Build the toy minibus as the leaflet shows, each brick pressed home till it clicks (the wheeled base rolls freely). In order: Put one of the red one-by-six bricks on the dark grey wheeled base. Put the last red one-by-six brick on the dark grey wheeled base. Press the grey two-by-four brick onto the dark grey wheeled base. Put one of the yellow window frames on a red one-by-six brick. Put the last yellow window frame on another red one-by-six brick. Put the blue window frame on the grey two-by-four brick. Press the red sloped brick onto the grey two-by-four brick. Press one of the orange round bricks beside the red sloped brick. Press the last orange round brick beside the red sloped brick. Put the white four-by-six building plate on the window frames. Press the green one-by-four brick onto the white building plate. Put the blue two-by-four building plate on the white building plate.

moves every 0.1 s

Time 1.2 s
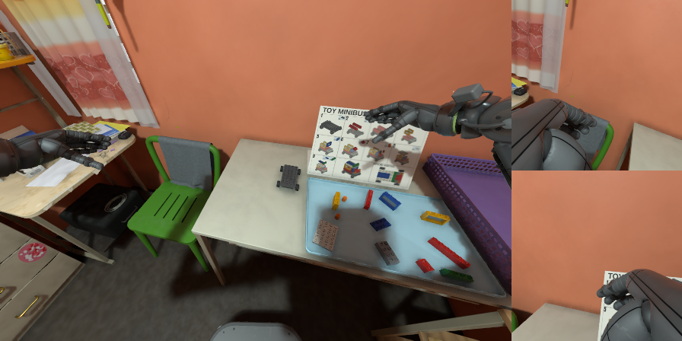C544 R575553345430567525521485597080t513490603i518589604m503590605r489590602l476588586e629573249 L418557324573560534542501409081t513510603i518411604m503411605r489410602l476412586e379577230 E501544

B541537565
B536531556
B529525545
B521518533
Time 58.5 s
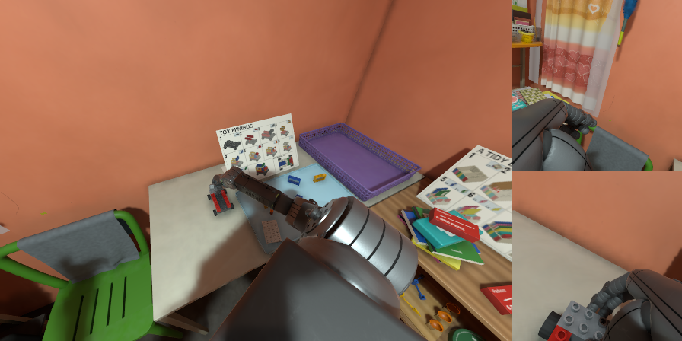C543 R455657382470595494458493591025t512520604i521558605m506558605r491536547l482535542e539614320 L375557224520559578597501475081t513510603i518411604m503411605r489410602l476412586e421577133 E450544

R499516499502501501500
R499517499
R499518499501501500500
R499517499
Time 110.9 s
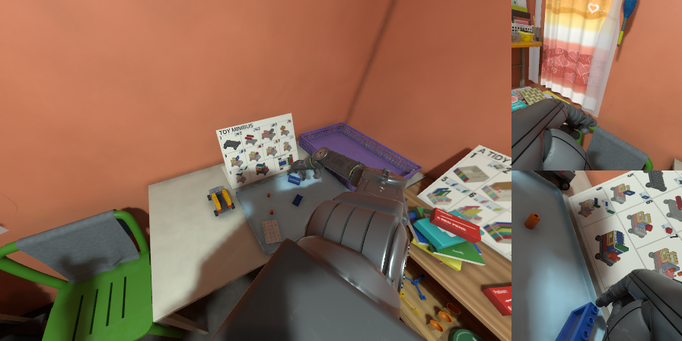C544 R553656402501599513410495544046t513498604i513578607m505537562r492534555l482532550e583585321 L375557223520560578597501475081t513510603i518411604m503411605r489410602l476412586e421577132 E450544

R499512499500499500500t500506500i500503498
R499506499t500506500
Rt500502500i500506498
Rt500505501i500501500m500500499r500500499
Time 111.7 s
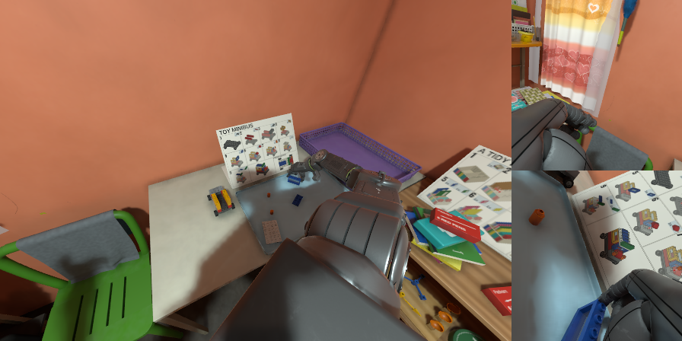C544 R553659402501599513410495543041t513504605i513578607m505537559r492534553l483533548e581587322 L375557223520560578597501475081t513510603i518411604m503411605r489410602l476412586e422577132 E450544

R501498499i500492501r500500498
R501496499i500493501m500500497r500500498l500500498
R501493499t501512500r500500498l500500498
R500490500
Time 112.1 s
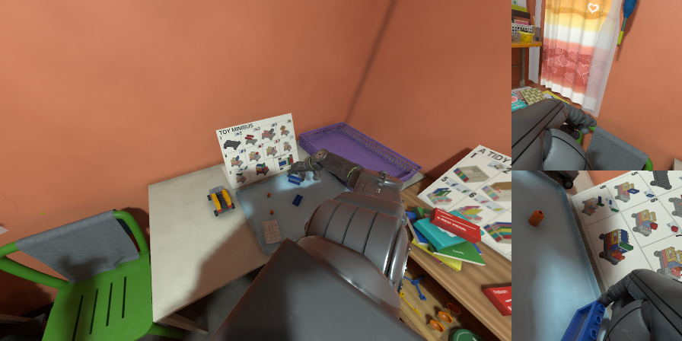C544 R553658402501599513410495543041t513503605i513576607m505537556r492534550l483533545e581587321 L375557223520560578597501475081t513510603i518411604m503411605r489410602l476412586e421577132 E450544

R500489499m500500498r500500498l500501498
R500490499
hold
Rm500501498r499501499l500501499
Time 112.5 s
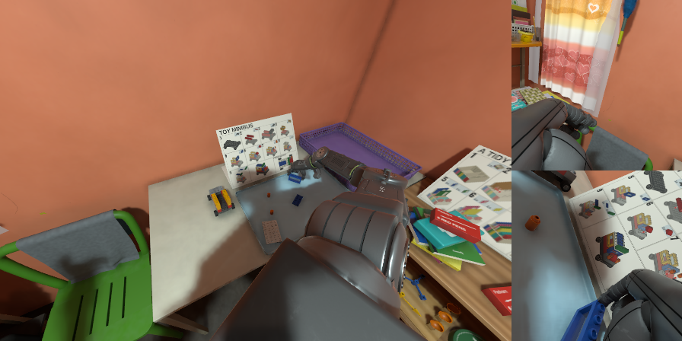C544 R553656402501599513410495543041t513503605i513577607m505537554r492534549l482534544e583585321 L375557223520560578597501475081t513510603i518411604m503411605r489410602l476412586e422577132 E450544

hold
hold
hold
Rr500501499e499504498
Re497512495
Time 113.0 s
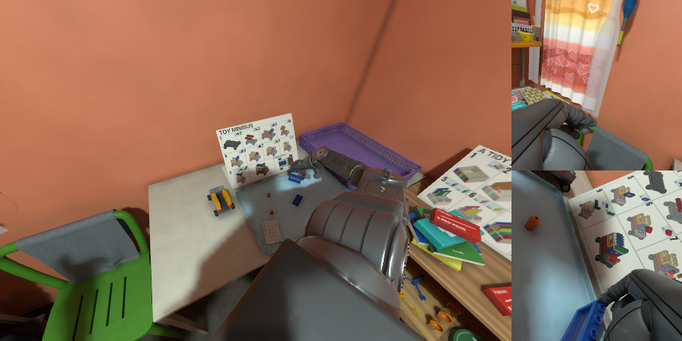C544 R553655402501599513410495543042t513503605i513577607m505538553r491535548l482535543e583585321 L375557223520560578597501475081t513510603i518411604m503411605r489410602l476412586e422577132 E450544

Re495519492
R500495500e495519491
R500485499e501510492
R494472498502499499500
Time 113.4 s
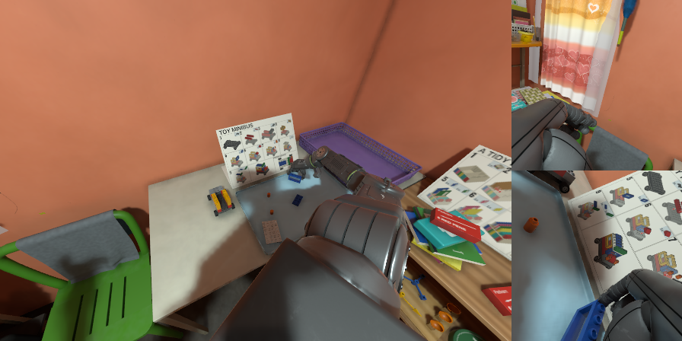C544 R553654402501599513410495543042t513503605i513577607m505538553r492535547l482535543e582590319 L375556223520560578597501475081t513510603i518411604m503411605r489410602l476412586e421577132 E450544

R484460494504496499500
R470455489507491499500
R456457485511487498500
R445463481513483498500
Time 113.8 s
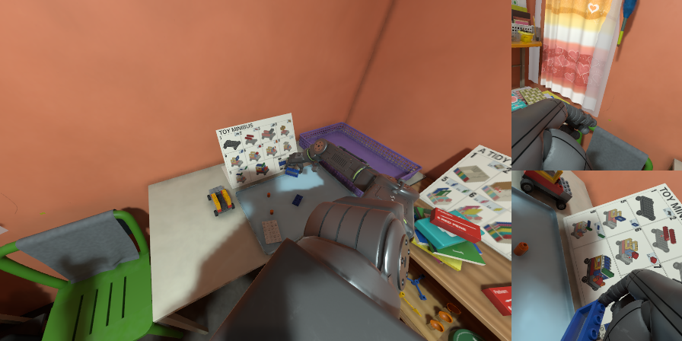C544 R545641400501598520407494536042t513503605i513577607m505538553r492535547l482535543e587586316 L375556224520560578597501475081t513510603i518411604m503411605r489410602l476412586e421577132 E450544

R438470479515482498500
R435477478515480499500
R433482478514480499500e496495508
R431486478511479500500e491492516
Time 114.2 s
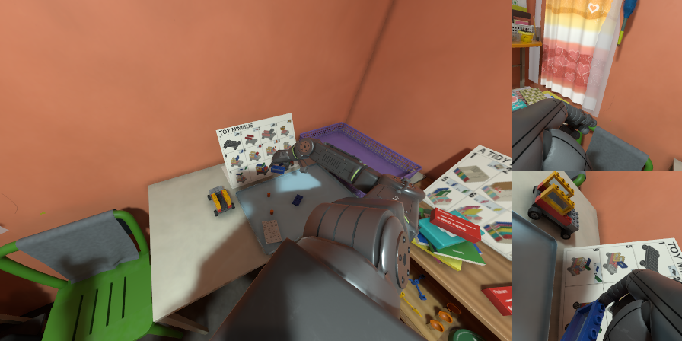C544 R526633394498594535401492515042t513503605i513577607m505538553r492535547l482535543e588585315 L375556224520560578597501475081t513510603i518411604m503411605r489410602l476412586e421577132 E450544

R431489478508480500500
R430493478504479500500
R430495478500480500500
R431497480496480499500
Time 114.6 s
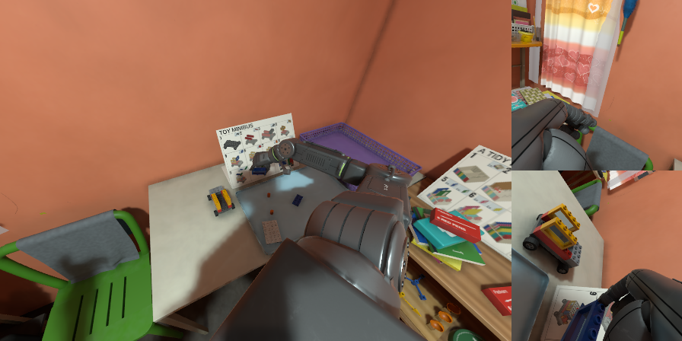C544 R503631388491591540400493493042t513503605i513577607m505538553r492535547l482535543e583581323 L375557223520560578597501475081t513510603i518411604m503411605r489410602l476412586e422577132 E450544

R432499481493480498500
R433502482490481497500
R432504482487481496500
R431508482485481495500
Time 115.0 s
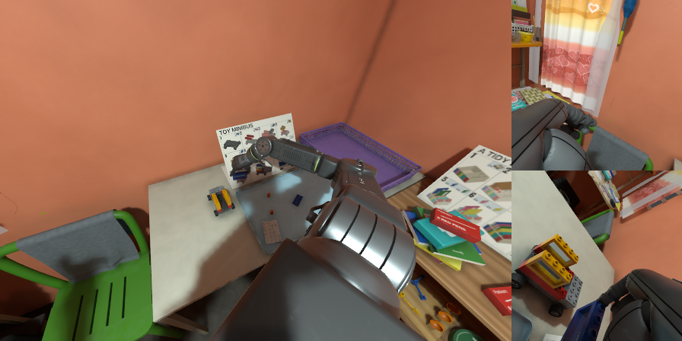C544 R482632382487595529404495474042t513503605i513577607m505538553r492535547l482535543e567587332 L375557223520560578597501475081t513510603i518411604m503411605r489410602l476412586e422577132 E450544

R432511482485481494500
R438517483487482494500
R451523486491486495500
R467526490494490496500
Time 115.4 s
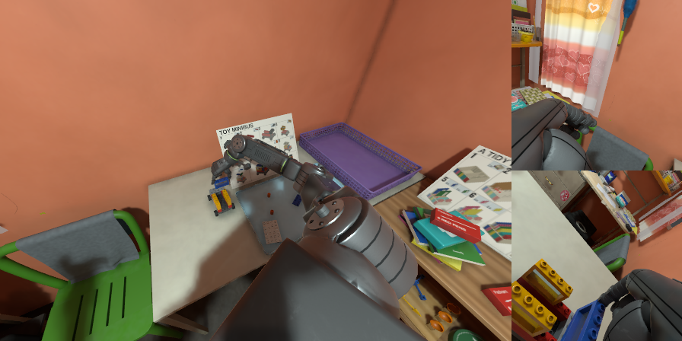C544 R463637376489599511410495456042t513503605i513577607m505538553r492535547l482535543e543594336 L375557223520560578597501475081t513510603i518411604m503411605r489410602l476412586e422577132 E450544

R483525494
R493519497
R499512498
hold
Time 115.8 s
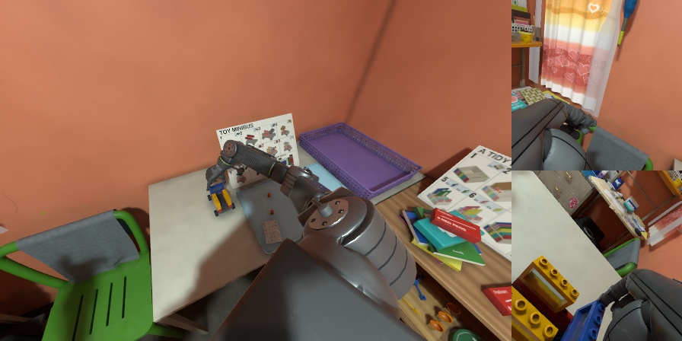C544 R458644375491599508412496452042t513503605i513577607m505538553r492535547l482535543e536596336 L375557223520560578597501475081t513510603i518411604m503411605r489410602l476412586e422577132 E450544

hold
hold
hold
R502501500501500502500
R502502500
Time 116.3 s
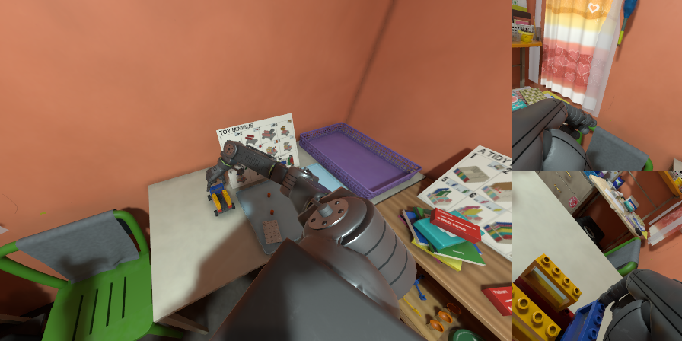C544 R458645375491599508412496452042t513503605i513577607m505538553r492535547l482535543e536597335 L375557223520560578597501475081t513510603i518411604m503411605r489410602l476412586e422577132 E450544

R502503499501500502500
R502503499
R501503499
R501503500
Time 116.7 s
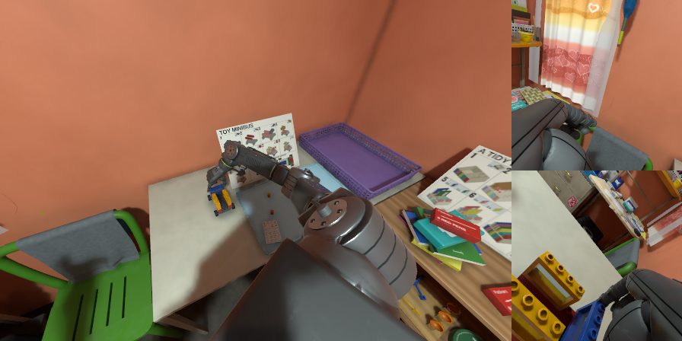C544 R458646375489599509412495452042t513503605i513577607m505538553r492535547l482535543e537597335 L375557223520560578597501475081t513510603i518411604m503411605r489410602l476412586e422577132 E450544

hold
hold
hold
R501502499t500515500i500490501r500501500
R501503499t501524498i501480500m500500501
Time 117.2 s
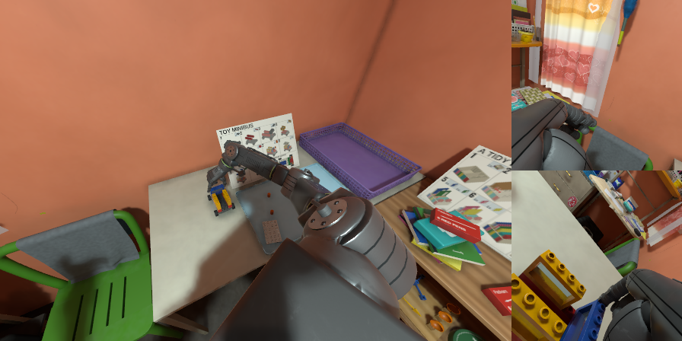C544 R458647375489599509412495452042t513503605i513577607m505538553r492535547l482535543e536597335 L375557223520560578597501475081t513510603i518411604m503411605r489410602l476412586e422577132 E450544

R501505499t501527497i501476500
R501506499t502528497
R501507500m500500499
R502507500t503530497i501479500
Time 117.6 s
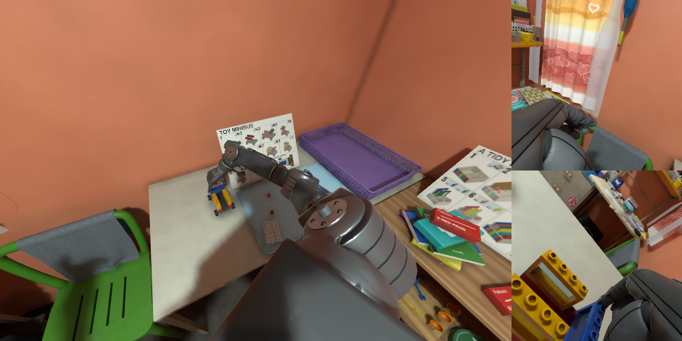C544 R458647375489599509412494452042t512502605i512575607m505538553r492536547l482535543e536598335 L375557223520559578597501475081t513510603i518411604m503411605r489410602l476412586e422577132 E450544

Rl500501500
hold
hold
R502505501
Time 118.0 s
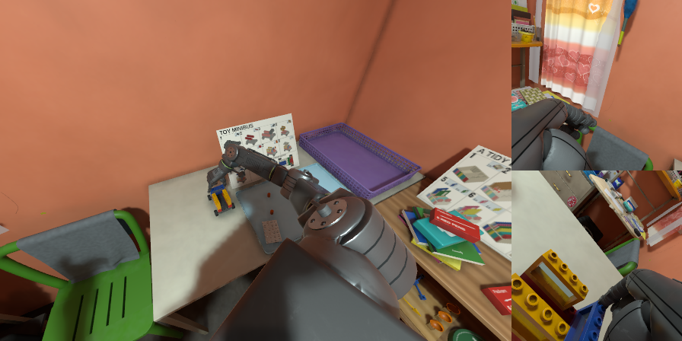C543 R458648375488599509412494453042t512502605i512575607m505538552r492536547l482535543e536598335 L375557224520559578597501475081t513510603i518411604m503411605r489410602l476412586e422577133 E450544

R502504501
hold
R502503500
hold
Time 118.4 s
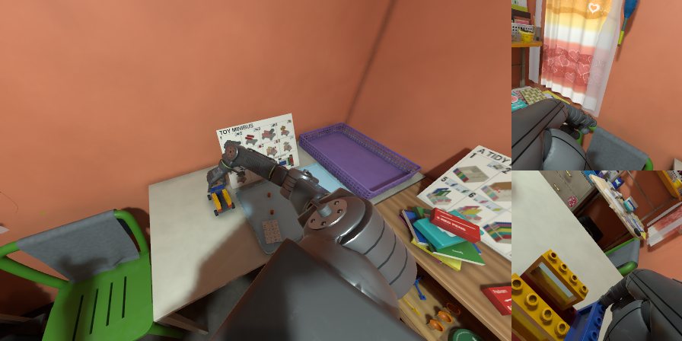C543 R458647375489599509412494452042t512502605i512575607m505538552r492536547l482535543e536598335 L375557224520559578597501475081t513510603i518411604m503411605r489410602l476412586e422577133 E450544

hold
hold
hold
Lt506497501i500497499m500499500
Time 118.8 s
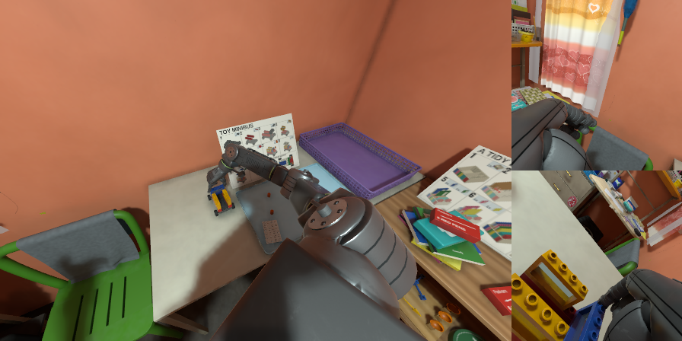C544 R458647375489599509412494452041t512502605i512575607m505538552r492536547l482535543e536598335 L375557223520559578597501475081t513510603i518411604m503411605r489410602l476412586e422577132 E450544

Lt531478501i501492497m500492499r500497499
Lt549452489i503479488m500481496r499490496l498496498
Lt544430472i504473481m500470487r497477487l495492494
Lt512423460i504476481m500471483r496474483l492487488
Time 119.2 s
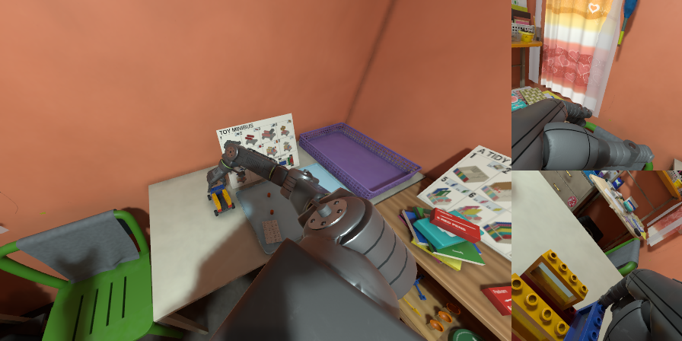C544 R458647375489599509412494452041t512502605i512575607m505538552r492536547l482535543e536598335 L375557223520559578597501475065t560471596i520393595m503392601r488400598l475410584e422577132 E450544

Lt490444467i502486486m500483489r497483488l492487488
Li501497497m500492493r498492493l495493493
Lt490491496i501500500r499496497
Lt494501505i501508507m500523514r500507506l499502501
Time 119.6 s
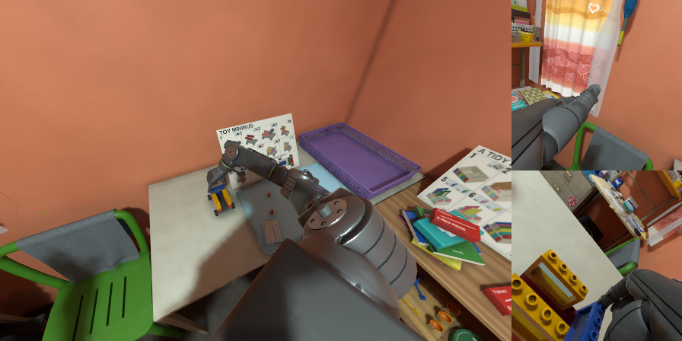C544 R458647375489599509412494452041t512502605i512575607m505538552r492536547l482535543e536598335 L375557223520559578597501475025t552416564i522382584m503374589r485381585l468399575e422577132 E450544

Lt492509511i502516513m501570511r503549517l502522512
Lt484514514i501523516m501590478r506584494l509557506
Lt480514510i501517511m501568454r506576460l513567479
Lt484509504i500511506r504542448l511547460
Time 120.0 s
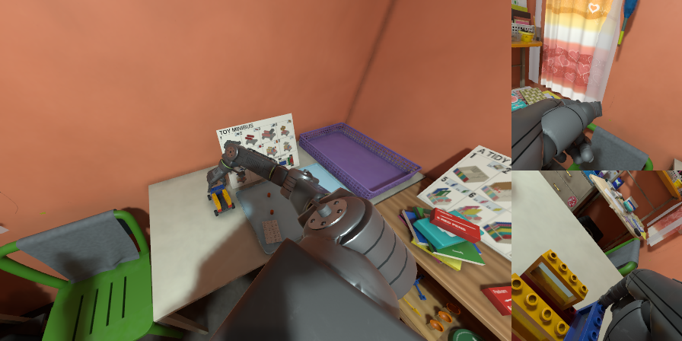C544 R458647375489599509412494452041t512502605i512575607m505538552r492536547l482535543e536598335 L375557223520559578597501475000t536428578i524402600m504463578r490460584l475452583e422577132 E450544

Lt492505502i500506502r501508465l506517465
Lt497503501i500503501m500500494l503501485
Lt500503501m500499495l501499495
Rt502523498i501486500r500500499 Lt500503501
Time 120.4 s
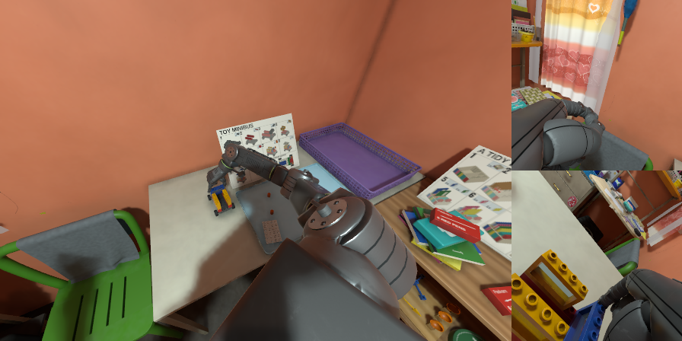C544 R458647375489599509412494452041t512502605i512575607m505538552r492536547l482535543e536598335 L375557223520559578597501475000t528432579i524408602m504467556r492468549l482469548e422577132 E450544

R502502500t502519499i501490500 Lt500502500
R502501500t502515500i501494501
Rt501512500i500497500
R502500500t501509500i500499500
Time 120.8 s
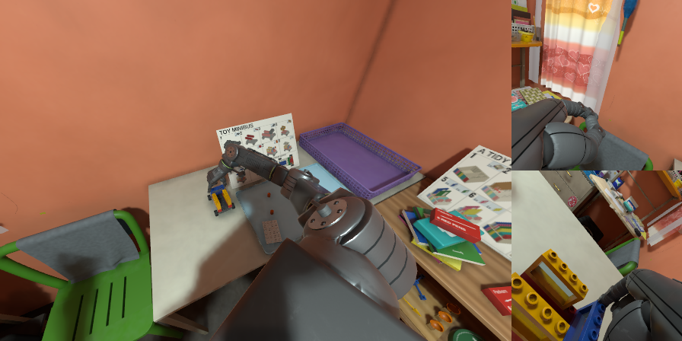C544 R458647375489599509412495452042t513502605i513576607m505538552r492536547l482536543e536598335 L375557223520560578597501475000t528434579i524407602m504466554r492468549l482469546e422577132 E450544

R501499500t501506500i500501499m500500501r500500501l500499500
R501494500t501503500i500502499m500499502r500499502l500499501
R501488500t501502500i500503499m500499504r500499503l501499502
R501483499t500502500i500504499m500499504r500499503l501499503
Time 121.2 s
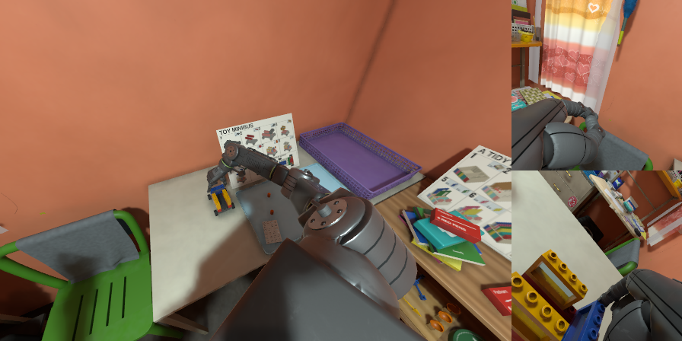C544 R458646375489599509412495452043t513502604i513578607m505537554r492535548l482535544e537597335 L375557223520560578597501475000t528434579i524407602m504466554r492468549l482469546e422577132 E450544

R501483499t500502500m500500504r500499503l501499503
R501486499t500501500i500504499m500500503r500499503
Rt500497501m500500503l500499502
Rt500494500i500502498m500500505r500500502
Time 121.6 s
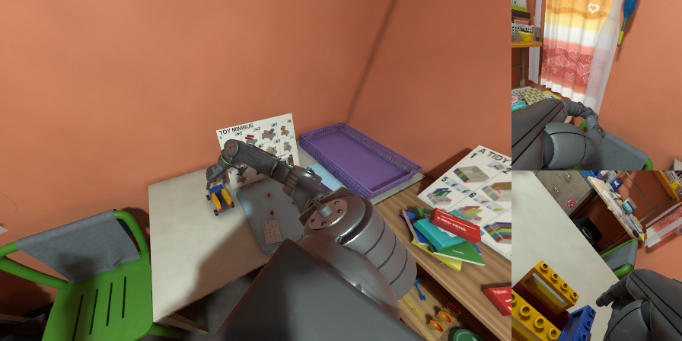C544 R458642375489599509412495452043t513502604i513579607m505537559r492534552l482533547e538596336 L375557223520560578597501475000t528434579i524407602m504466554r492468549l482469546e422577132 E450544

Ri500502499m500500504r500500502
Rl500500501
Rr500500502l500500501
Rl500500501
Rl500500502 Le498504503
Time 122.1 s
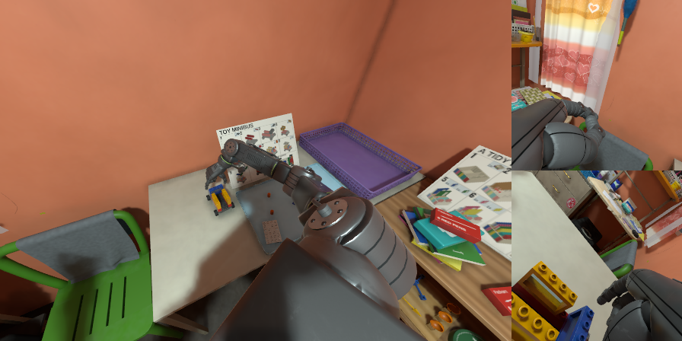C544 R458642375489599509412495452049t513498604i513581606m505537563r492534555l482533549e538596336 L375557223520560578597501475000t528434579i524407602m504466554r492468549l482469546e422577132 E450544

Rr500500501 Le495512509
Le492519515
Le490523520
Le489525523
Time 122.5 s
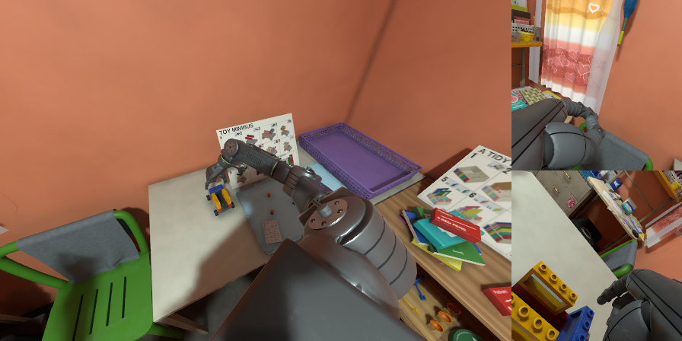C544 R458642375489599509412495452049t513497604i513581606m505537563r492534555l482533550e538596336 L375557223519560578597501475000t528434579i524407602m504466554r492468549l482469546e420582136 E450544

R502499499t500503500i500499500 L502500501e488526527
R511495498501502501500t500509500i500493500e516497501 L505504511497502502500e487518524
R523491496503505502500t500513500i500489500 L510509524494503504500e486503516
R542490494505510503500i500490500 L517515541490505507500
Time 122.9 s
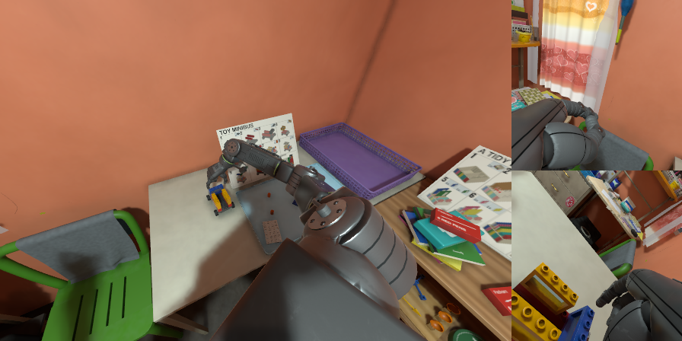C544 R461640374489599511411495454039t513505604i513575606m505537563r492534556l482533550e542595336 L376558226520562576596502474000t528434579i524407602m504466554r492468549l482469546e417588143 E450544

R557490491508515505500t500504500i500497500 L523520554487507510500
R566492488509517505500t500503500i500496500 L527524559486508512500
R567494487509517505500t500504500i500496500m500500499 L528527558486508513500e471451509
R560495488508514504500t500501500i500499500m500500499e568443488 L525526550488507512500e471472522
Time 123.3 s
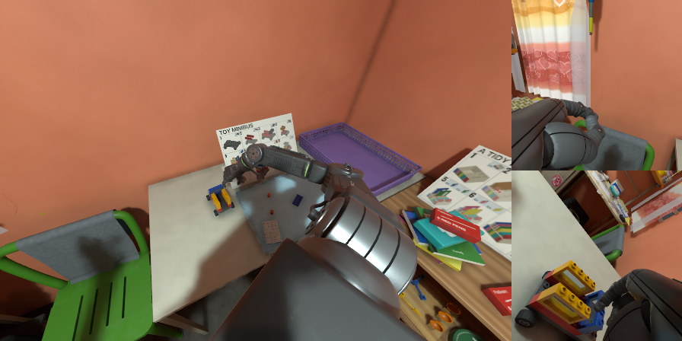C544 R479638372487597522405494470029t513511604i513569606m505537563r492534556l482533550e567588331 L383565244518575564593508465000t528434579i524407602m504466554r492468549l482469546e409575143 E450544

R550497489506512503500t500504500i500496500e549436494 L520522541491507510500e474493531
R540498490504510502500t500499500i500500499m500500501e534442496 L517517536493506509500e478505535
R534499490503508501500i500499500m500500501e527467489 L516516533494506508500e481511536
R539499489502510501500i500501500e532502469 L519518537494507509500
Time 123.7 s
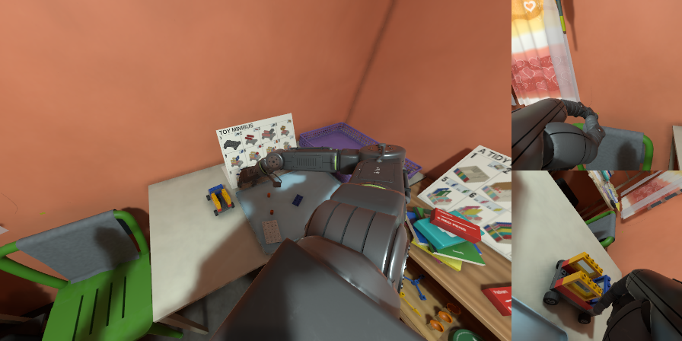C544 R493637370487595529402492481026t513512604i513567605m505537562r492534556l482533550e582570329 L388572255514581556590513459000t528434579i524407602m504466554r492468549l482469546e401574153 E450544

R552500489503513501500e540527446 L525522545493509511500
R566501490503517500500e542542427 L530526553493511513500
R576502491502519499500e535547416 L534529558494512513500
R578504490500520498500e524549413 L536532559495513513500e496526565
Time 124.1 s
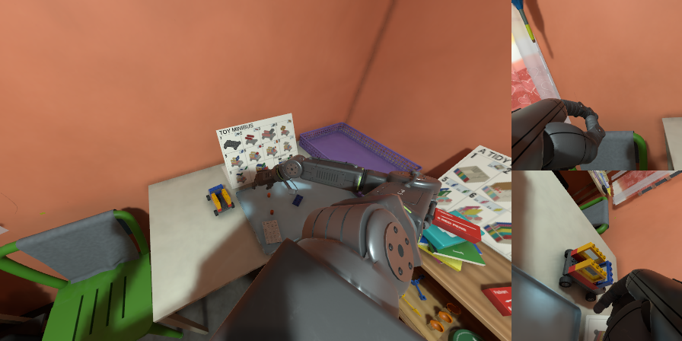C544 R511637367490594534400491497028t513511604i513567606m505537563r492534556l482533550e594581309 L396580271509587548582521447000t528434579i524408602m504466554r492468549l482469546e396583172 E450544

R578505488498521498500e512546416 L537533559496514512500
R576507487496521498500e503539424 L538534558497515511500
R575508487495521498500e497532433 L538535556498515510500
R574510487494520498500e492527443 L539536555499516510500e511518548
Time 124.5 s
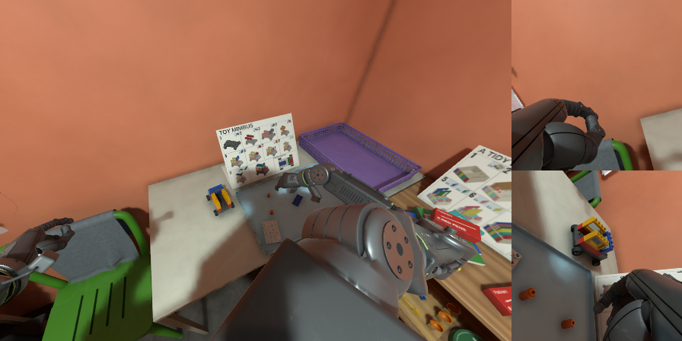C544 R535639364499594533402492519028t513511604i513567606m505537563r492534556l482533550e597594284 L408591290505590543570527434000t528434579i524408602m504466554r492468549l482469546e397590191 E450544

R573512487492520499500e493518453 L540537554500516509500e512515544
R573514487491520500500e495511462 L541538553500516508500
R572516487490520501500e492512469 L541538551501516508500
R572519487490520502500e492510476 L542539549501516507500
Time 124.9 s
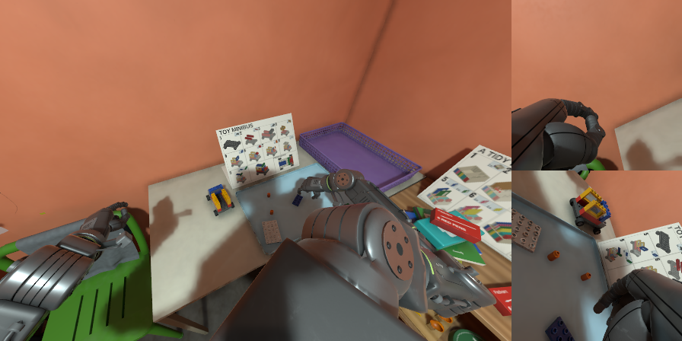C544 R559642360505597524409495540028t513511604i513567606m505537563r492534556l482533550e595598271 L420603307503591541555533423000t528434579i524408602m504466554r492468549l482469546e401595206 E450544

R570522487490519503500 L543539548501517507500
R563527488491517503500 L544540547501517508500
R553530490493514503500 L545541545502517508500
R539531492495511502500 L546543543503517508500
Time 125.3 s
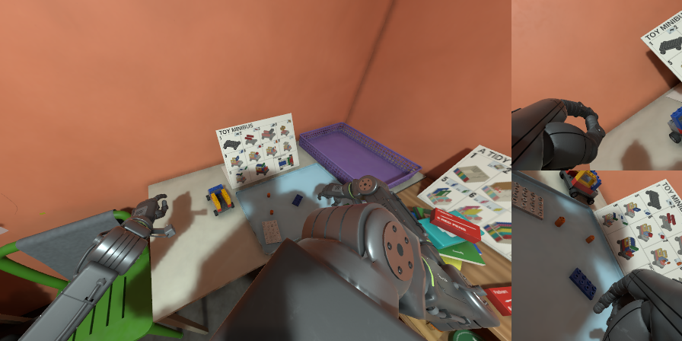C544 R579650357505599514418496557028t513511604i513567606m505537563r492534556l482533550e594600266 L434616323502591541537537415000t528434579i524408602m504466554r492468549l482469546e409599218 E450544

R525528494497507501500 L546544541503517509500e530511533
R513522496498504500500 L546546539504516509500e532510533
L545547537504516510500
R502506498 L542547532504515509500
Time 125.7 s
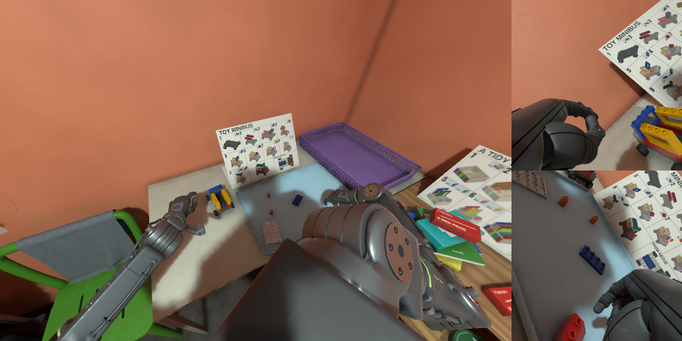C544 R586657356505599511422497562028t513511604i513567606m505537563r492534556l482533550e592602266 L448630336501590543517543411000t528434579i524408602m504466554r492468549l482469546e418603228 E450544

L536546526504513508500
L527541517503509506500e526507517
L516534509e517504511
L507524503501503501500
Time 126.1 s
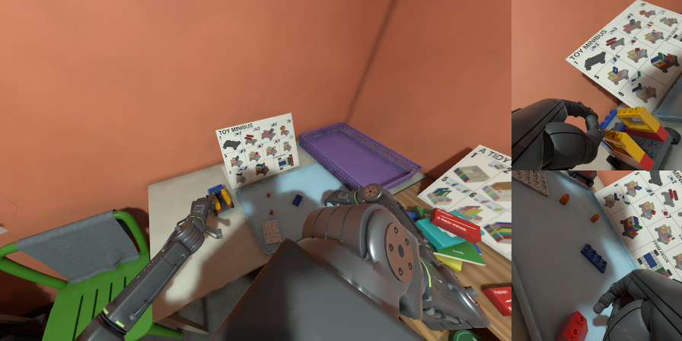C544 R586658355505599511422498563028t513511604i513567606m505537563r492534556l482533550e592602266 L458643344499589546503546411000t528434579i524408602m504466554r492468549l482469546e427605235 E450544

L502514500501501500500
hold
hold
hold
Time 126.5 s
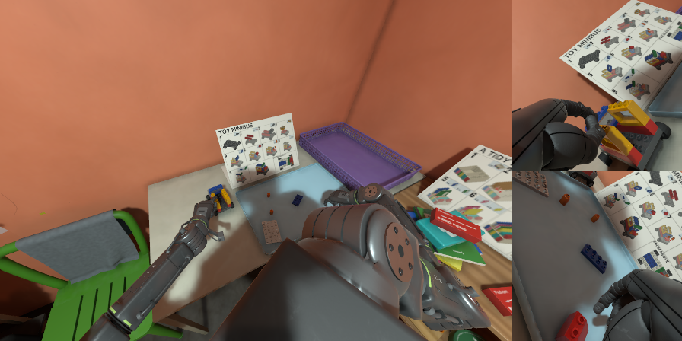C544 R586658355505599510422498563028t513511604i513567606m505537563r492534556l482533550e592602266 L459647344499588547502547412000t528434579i524408602m504466554r492468549l482469546e429605235 E450544

hold
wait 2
R499499498 L499498498
hold
L499498498
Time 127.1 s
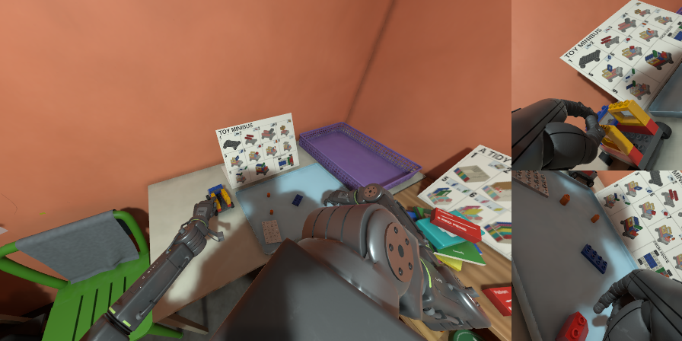C544 R586658355505599510422498563028t513511604i513567606m505537563r492534556l482533550e592602266 L458646344499588547502547412000t528434579i524408602m504466554r492468549l482469546e428605235 E450544

hold
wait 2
R499505499
R498511500501500499500
R498514500
